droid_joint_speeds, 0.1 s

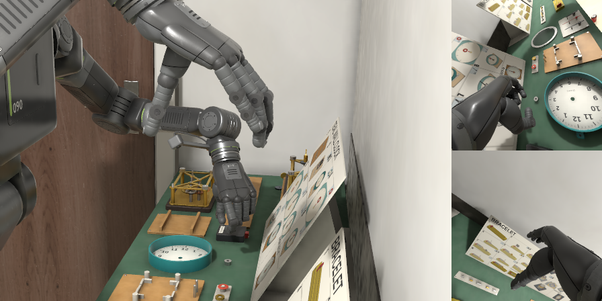R joints 77 69 -37 109 -104 100 -149, 430 -372 434, 0 0 -100, 100 0 0, 96, tips 15 -12 123, 21 106 124, 4 106 125, -13 107 122, -28 104 102. L joints 16 51 -28 108 73 -65 -36, 382 225 64, -1 0 -100, -44 90 0, 13, tips 17 -27 106, 18 -67 108, 6 -44 74, -10 -40 66, -21 -40 59. Torso joints 386. Base. Camera 540 -1077 621, -12 95 -28, 99 13 2

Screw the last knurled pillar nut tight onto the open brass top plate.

[0.00, 0.00, 0.00, 0.00, 0.00, 0.00, 0.00, 0.00, 0.000, 0.000, 0.000, 0.000, 0.000, 0.000, 0.000, 0.000, 0.000, 0.000, 0.000, 0.000, 0.000, 0.000, 0.000, 0.07, -0.23, -0.20, -0.28, -0.07, 0.06, -0.39, 0.86, 0.000, 0.000, 0.000, 0.000, 0.000, 0.000, 0.000, 0.000, 0.000, 0.000, 0.000, 0.000, 0.000, 0.000, 0.000, 0.000, 0.000, 0.000, 0.00]
